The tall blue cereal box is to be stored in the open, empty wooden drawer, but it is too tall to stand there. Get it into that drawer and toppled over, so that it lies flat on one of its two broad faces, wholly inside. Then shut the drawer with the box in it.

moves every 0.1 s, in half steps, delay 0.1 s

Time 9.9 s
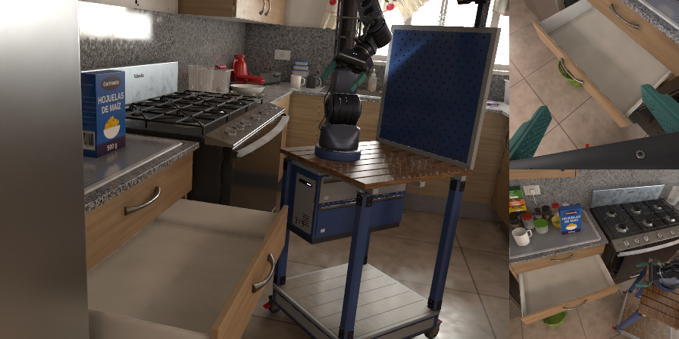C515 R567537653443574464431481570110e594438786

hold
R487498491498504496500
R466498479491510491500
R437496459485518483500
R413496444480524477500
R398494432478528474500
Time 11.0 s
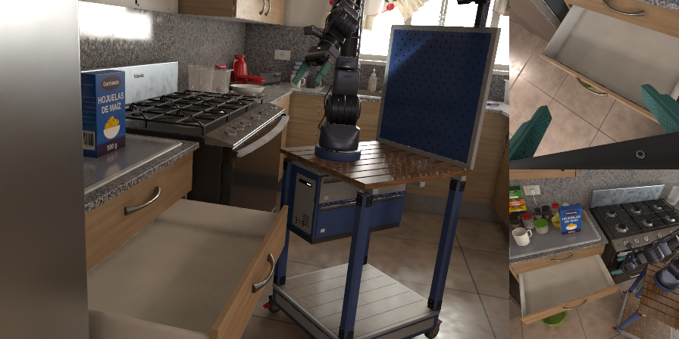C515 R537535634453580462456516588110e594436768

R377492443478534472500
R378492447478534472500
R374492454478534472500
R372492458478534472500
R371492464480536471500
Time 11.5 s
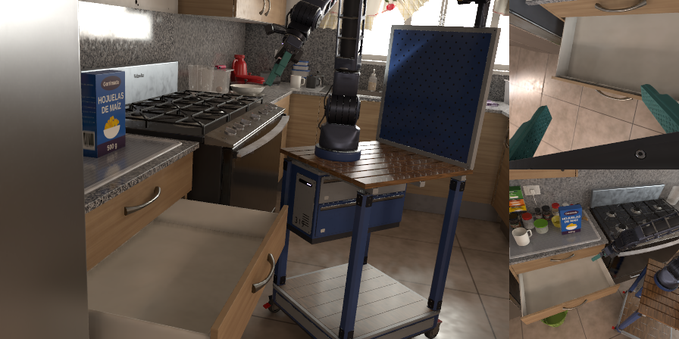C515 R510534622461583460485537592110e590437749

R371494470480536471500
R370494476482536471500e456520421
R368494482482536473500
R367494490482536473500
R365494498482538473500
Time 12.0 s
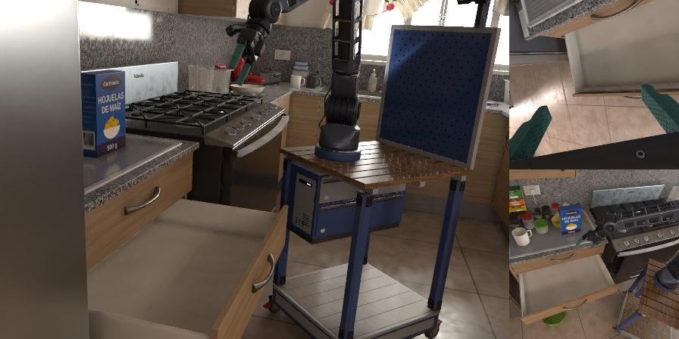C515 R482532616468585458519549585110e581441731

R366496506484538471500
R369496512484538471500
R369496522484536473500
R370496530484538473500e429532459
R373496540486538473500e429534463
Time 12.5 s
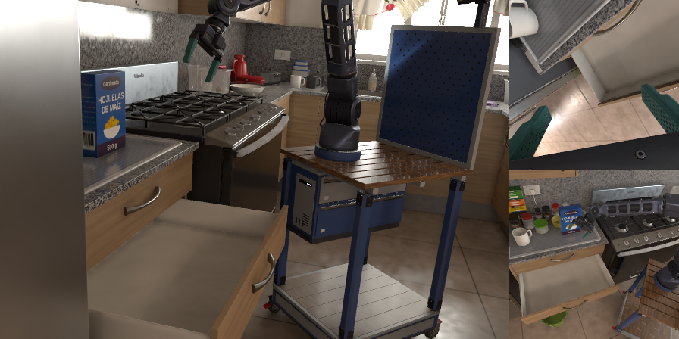C515 R453531618474586456552551569110e566447719

R373498546486538473500e427536469
R378498554486538473500e424534480
R380498561486538473500e423536486
R385498567486538473500e423536492
R389498575486538473500e423536496
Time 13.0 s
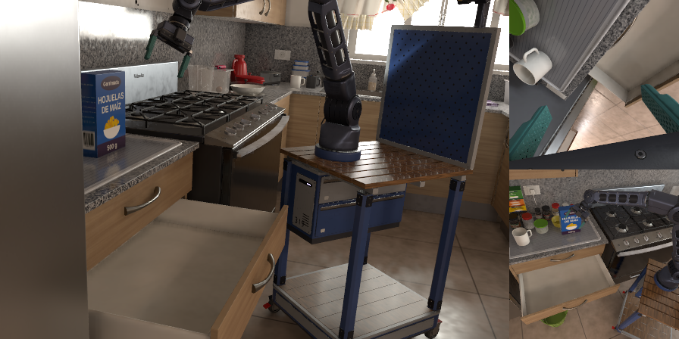C515 R427531629479586454578543545110e550455713

R392500581488538473500
R396500586488540473500
R399500590488540473500
R403500592488540473500
R407502595488538473500e427538518
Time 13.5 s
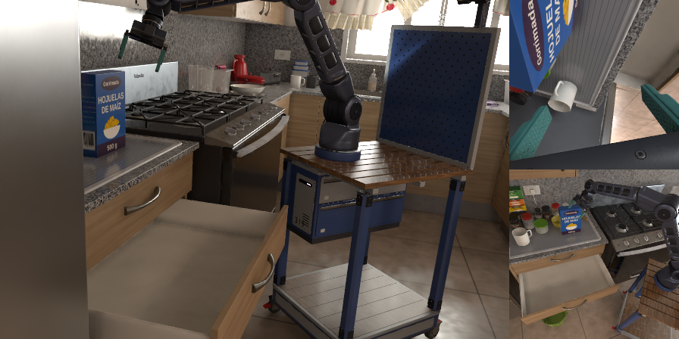C515 R404531647483586451595528515110e533462713

R411502599488538473500e429538519
R416502603488538473500e430538523
R418500605488538473500e430540529
R429502592490534477500
R442502577492528481500
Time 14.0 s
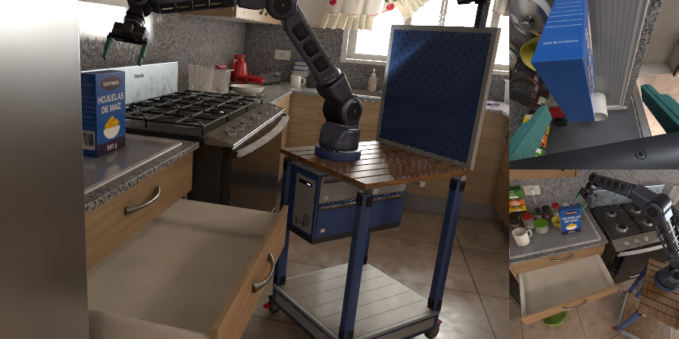C515 R385531668486584448599508486110e518471718

R464500549495518488500
hold
hold
R500500500
hold
R500500500
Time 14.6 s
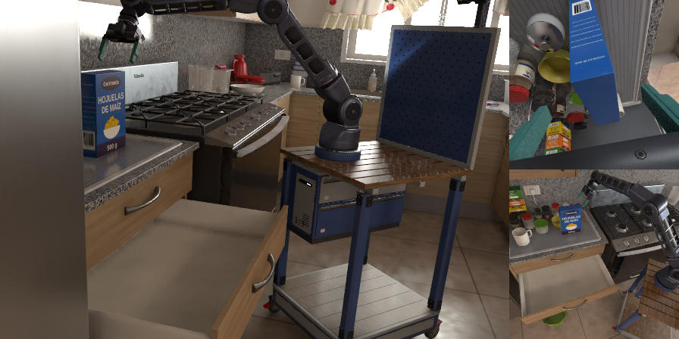C515 R378531676486584447597500475110e511475722

R497508490
R496518474500498500500
R492534454
R492546442
R490552443500498500500
R490552447
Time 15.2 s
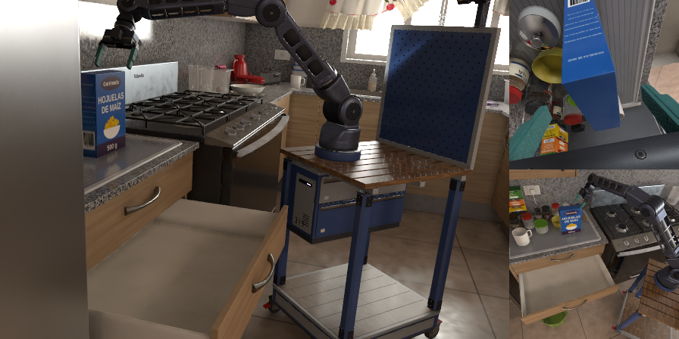C515 R377537669487584447597500476110e509478719

R488552455
R491550457
R493546462
R493542466e488526477
R494530476
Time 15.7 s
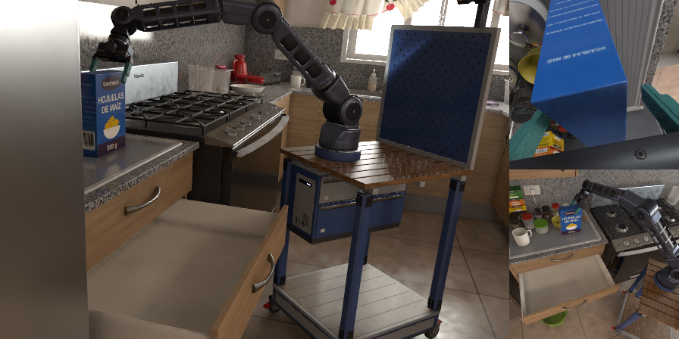C515 R375548659487584447597500477110e505484714

hold
hold
R500498500500500500460
R502500500500500500460
R502500500500500500460
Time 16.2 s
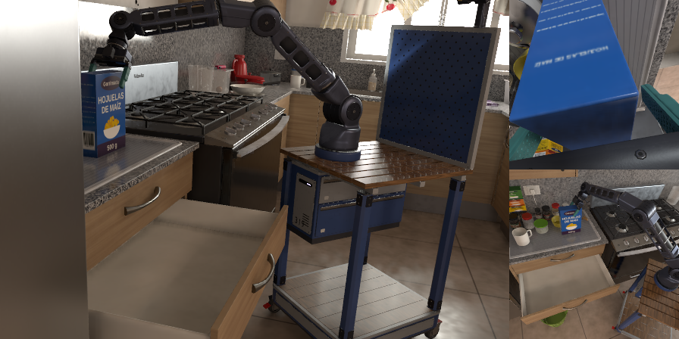C515 R374551657487584447597500477110e504486712

hold
R500498500500500500460
R500498500500500500460
R500498500500500500490
R502490502500500500490
R504476504500500500490
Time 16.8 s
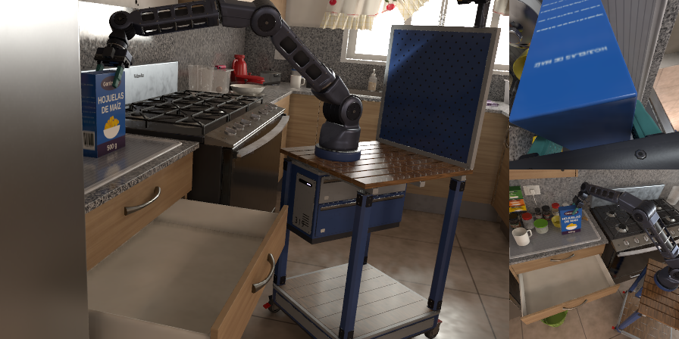C515 R375551657487584447597500477059e504486712

R514460505
R528452502
R538456501
R540468497
R530478498
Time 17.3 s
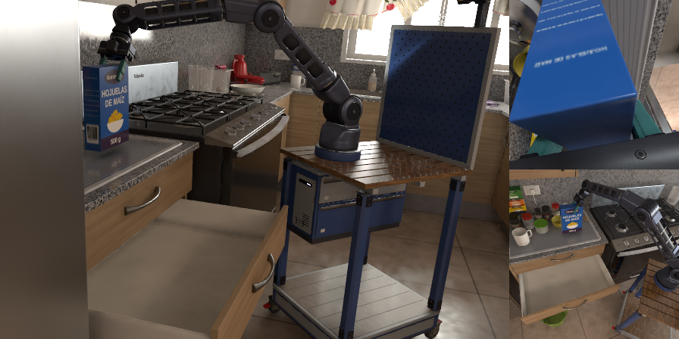C515 R378545658488584448597500477059e508482713

R518490499
hold
hold
hold
R504496498498500500500
R521494484498504500500
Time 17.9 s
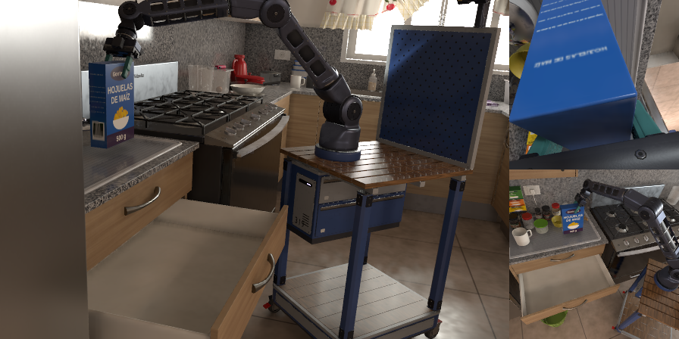C515 R382543657488584447597500477059e512478713

R544492469498508500500
R574486448500516500500e576452472
R595484435500520500500
R609486425500526500500
R610488423498530500500
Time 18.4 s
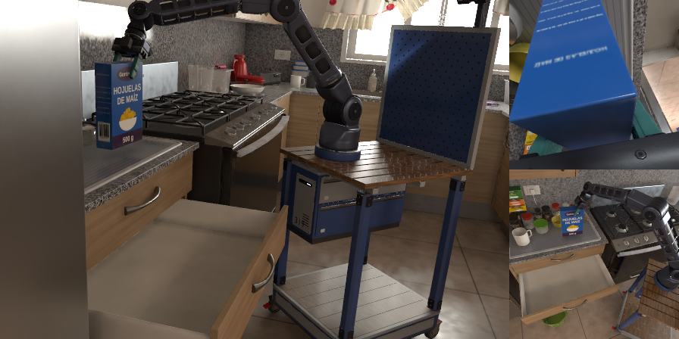C515 R392542650483584448595500470059e522471709

R610490423498534498500
R610492421498538498500e614458467
R610492421500540498500
R610494421500542500500
R609494425500542500500
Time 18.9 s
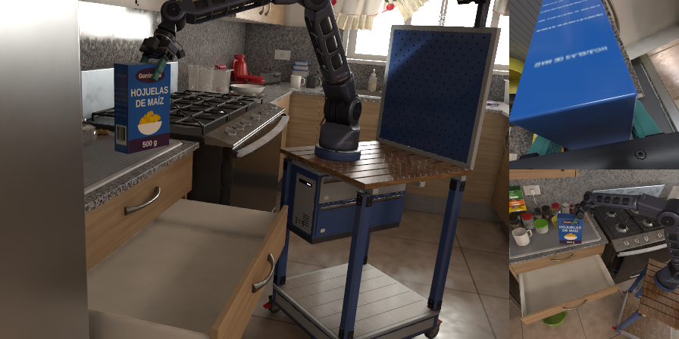C515 R416541633470584454584500446059e547461703

R607494428498542500500
R609496427498542500500e594488473
R609496425498542500500e585488481
R608502421498544500500e579496478
R606510422496544498500
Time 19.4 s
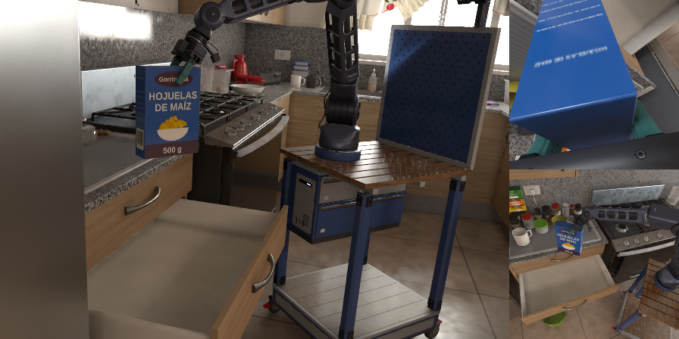C515 R439540617457584466562500422059e570457696

R602528418494544498500
R594546419492542497500
R578570420488538497500
R562588425486534497500
R541604435484528497500
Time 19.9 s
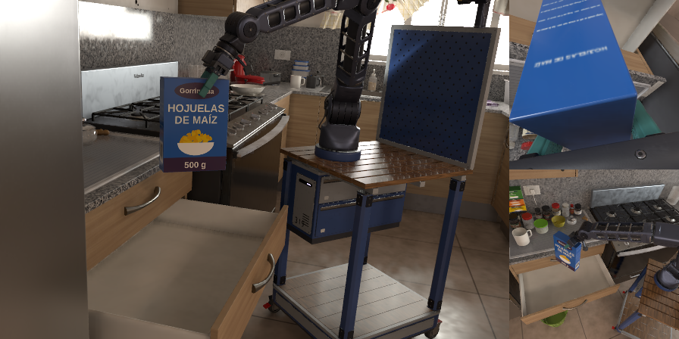C515 R460548600450584477534495406059e587463683

R526616442484524497500
R508624451482518497500e499560434
R499628456480514498500
R493630460480512498500
R491628461480512498500
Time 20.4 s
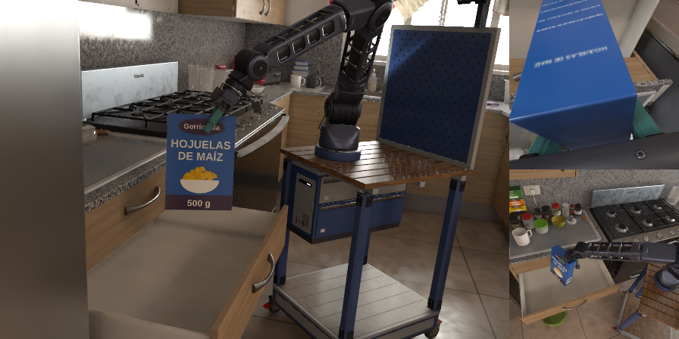C515 R466573587448581475517481403059e591476668

R491630461480512498500
R491630461480510496500
R489630463480510496500
R491628463480510496500
R491626465480510498500
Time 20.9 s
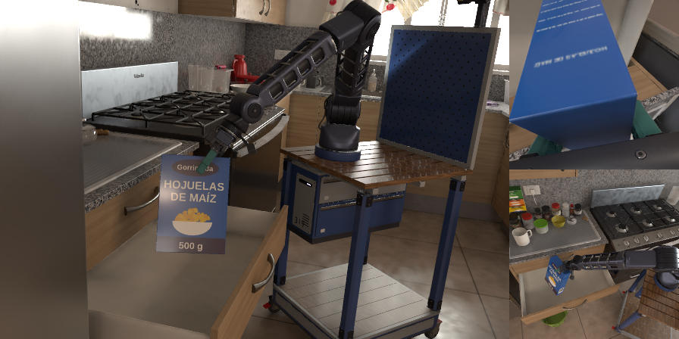C515 R464602578447578467508466406059e580487659

R492626471478510498500
R491620487478508498500
R492608507476506498500e356520533
R496592524476502498500e340508556
R499578536474500498500
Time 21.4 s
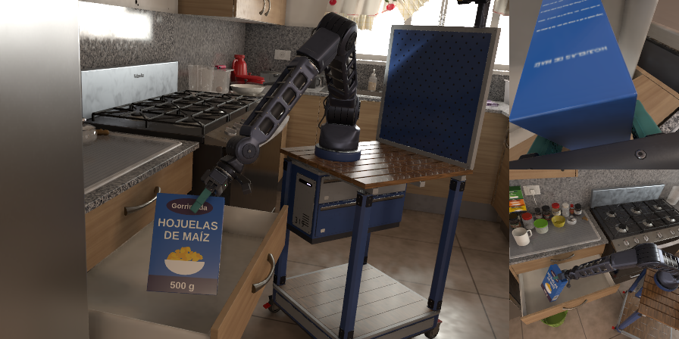C515 R462629573445573459501451413060e560497656

R501572544472498498500
R500568548470500500500
R500562552468500500500
R500554554466500501500
R500542552466498501500
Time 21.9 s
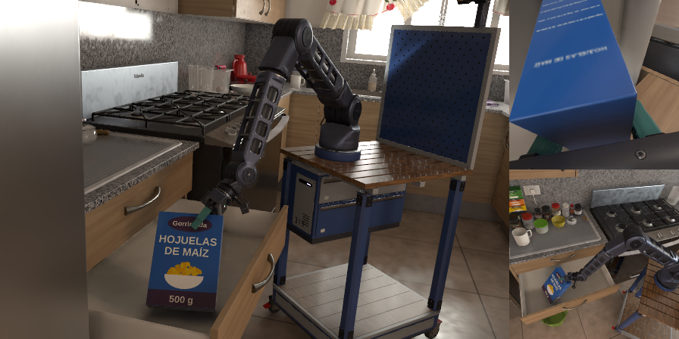C515 R462646582445563445500434425060e526502670

R499536544474498500540
R500522528486500499540
R499508514494500498540
R500502506500500500540
R500500502502500500521
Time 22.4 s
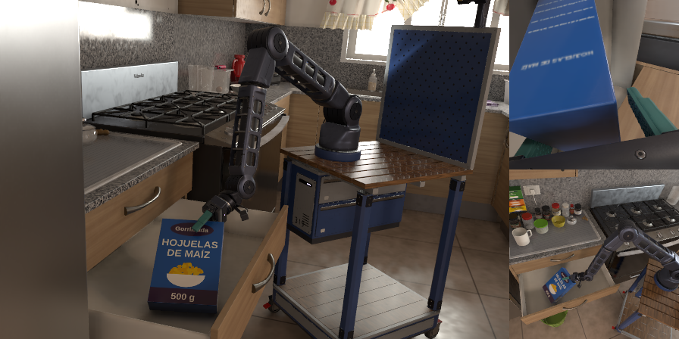C515 R462653590446551433500421439089e508510680

hold
R500498500
hold
R498500502
R499512514
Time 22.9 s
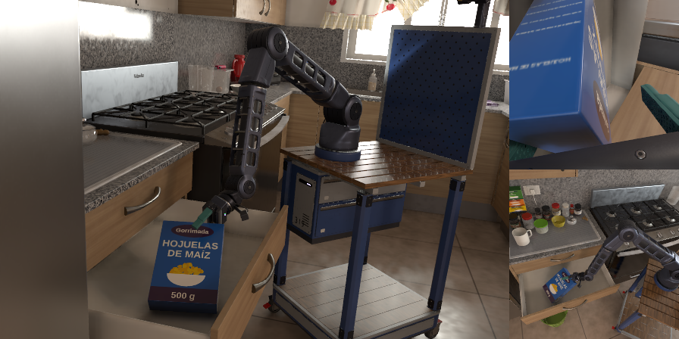C515 R462653590446552434500421438110e509510680

R500526530
R500544548
R500552558
R501558560
R500556558e471538508
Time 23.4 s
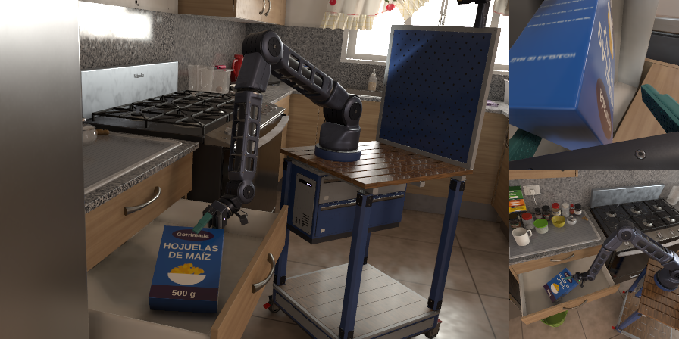C515 R462661598446552434500421438110e505513682

R500558552e472540506
R502556550e474540504
R500550556e473534512
R501536562e473524518
R499518564500500500500e478508524
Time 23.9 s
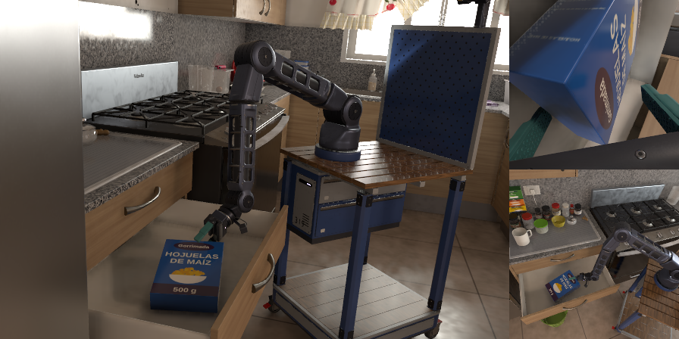C515 R462673610446552434500421438110e498522684

R500504558
R501500540
R502498520
hold
hold
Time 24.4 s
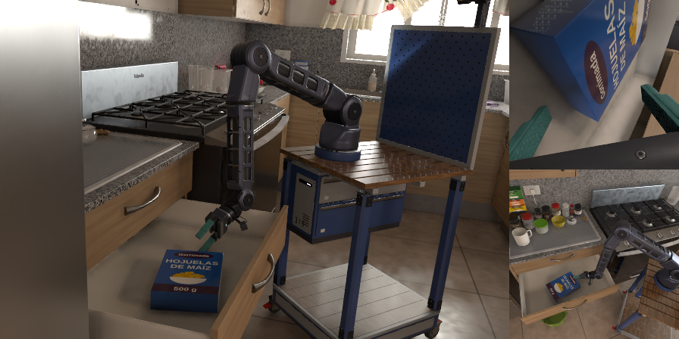C515 R462674619446552434500421438110e495522688

hold
R502476504508498499500
R507448510518494501500
R511410515528490502500
R517392519536488503500
R530384522542488505500
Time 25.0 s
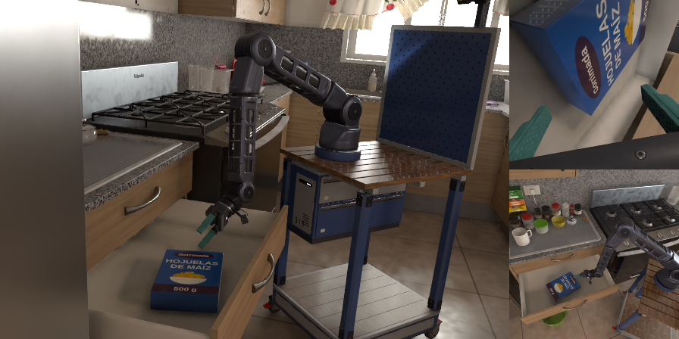C515 R463667620448557437503427432110e499512688

R550392520544488505500
R575414514544488505500
R597438509542488503460
R619466503540488503460e665436433
R630486500536490501460e661458429
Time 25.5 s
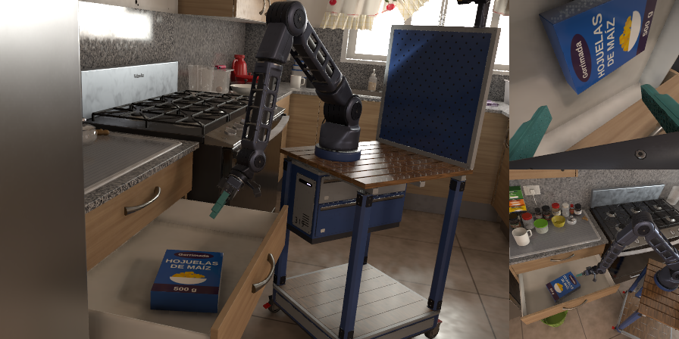C515 R474646624451572452512451414110e527485685

R634500496532492502460e655476430
R630504496530492502460e640484443
R632506494528492504460e631488452
R634508496530492504463e625492460
R638508495530492504500e628494464
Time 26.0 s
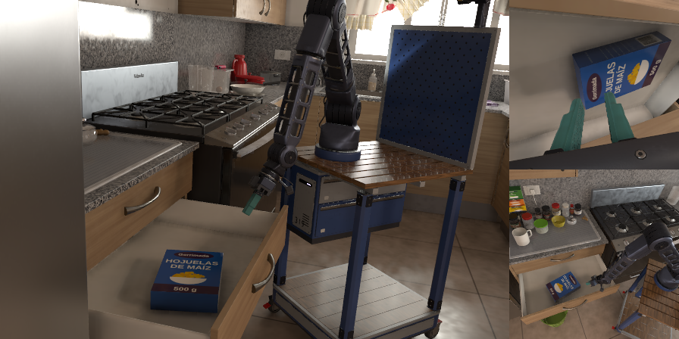C515 R502645624452581467519473406018e558479672

R638508495530490502500e632498468
R632522496528490502500e633512462
R620542497526492502500e631534450
R590572497520496502500
R556596500514498501500
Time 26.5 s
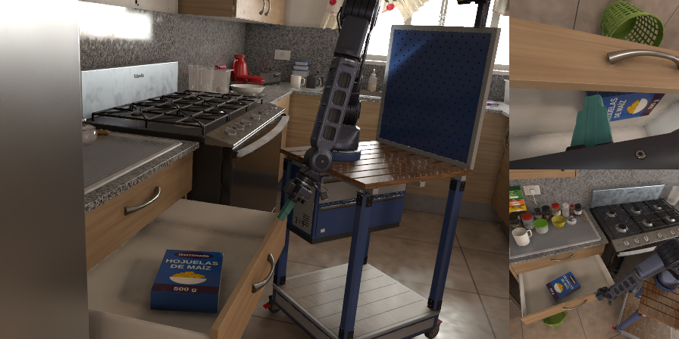C515 R531649623452586481527494404000e585480664

R512604505
R479596508
R451568514
R435540517
R419516520498502502500
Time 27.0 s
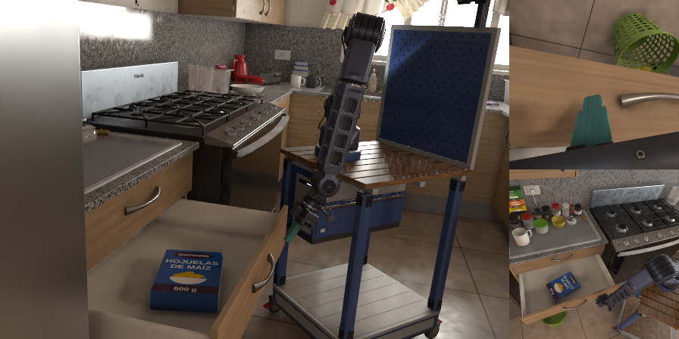C515 R534668624452587487527500404000e584496652

R406506523499504508500
R388500527497510514500
R362500533498514520500
R356500535498516522500
R356500535498516522500
